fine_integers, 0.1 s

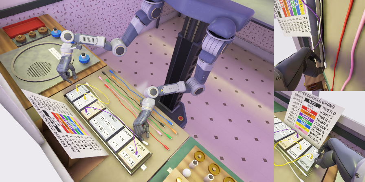R 624 -288 130, -10 34 -94, 96 28 0, 8, tips 15 31 125, 15 64 125, 6 44 74, -10 40 66, -21 39 59. L 530 217 34, 25 78 -57, -96 28 -4, 8, tips 15 -31 125, 15 -63 126, 7 -44 75, -10 -40 66, -21 -39 59. Base. Camera 883 437 920, -47 -41 -78, -71 70 7
62374,-28830,12951,-17092,-22657,-3071,788,1513,3066,12459,1516,6356,12543,610,4351,7433,-989,4028,6614,-2092,3926,5941,53007,21724,3363,-13806,17981,6774,783,1472,-3052,12462,1510,-6289,12599,656,-4381,7463,-958,-4025,6567,-2129,-3942,5916,0,0,0

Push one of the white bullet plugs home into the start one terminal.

60921,-28698,13703,-17564,-23934,-1842,766,1537,3088,12459,1470,6404,12551,600,4336,7374,-992,4025,6593,-2107,3933,5928,53050,21730,3380,-13500,18161,6626,807,1456,-3059,12464,1487,-6277,12595,651,-4382,7474,-962,-4040,6571,-2067,-3960,5940,1,9,-1
